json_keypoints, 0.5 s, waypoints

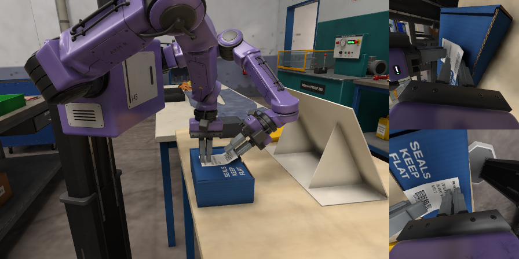R 313 7 89, -3 -1 -100, -94 -35 3, 9. L 389 37 100, -73 -28 -62, 58 22 -78, 20. Base. Camera 478 -678 413, -26 91 -31, 96 26 -4
{"right": {"points": [316.2, 8.6, 209.2, 326.4, 12.4, 88.9, 299.6, 2.3, 89.7]}, "left": {"points": [476.5, 70.9, 174.5, 400.2, 41.8, 84.3, 376.9, 33.0, 115.8]}, "base": [0.0, 0.0, 0.000]}

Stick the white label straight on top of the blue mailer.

{"right": {"points": [316.3, 8.5, 204.5, 326.5, 12.6, 84.1, 299.1, 2.2, 85.0]}, "left": {"points": [455.6, 63.5, 202.2, 404.1, 44.2, 93.7, 373.9, 32.6, 117.5]}, "base": [-0.1, 0.0, 0.000]}
